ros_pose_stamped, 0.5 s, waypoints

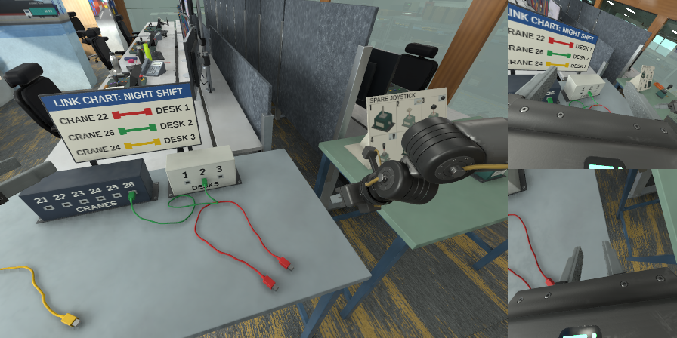R 513 -285 1015, 58 10 -81, 17 -99 0, 33. L 467 363 1212, 89 -44 -7, -42 -89 19, 110. Base. Camera 135 -8 1454, 76 -7 -64, -10 -100 0
right_pose: {position: {x: 0.5130, y: -0.2850, z: 1.0155}, orientation: {x: -0.948, y: -0.083, z: -0.307, w: 0.025}}
right_gripper: {position: 0.0329}
left_pose: {position: {x: 0.4672, y: 0.3627, z: 1.2117}, orientation: {x: 0.725, y: -0.099, z: 0.646, w: 0.218}}
left_gripper: {position: 0.1100}
base: {forward: 0.0000, left: 0.0000, turn_left: 0.000}

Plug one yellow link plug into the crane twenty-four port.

right_pose: {position: {x: 0.5131, y: -0.2852, z: 1.0154}, orientation: {x: -0.948, y: -0.083, z: -0.307, w: 0.025}}
left_pose: {position: {x: 0.4774, y: 0.3347, z: 1.1138}, orientation: {x: 0.765, y: -0.329, z: 0.525, w: 0.174}}
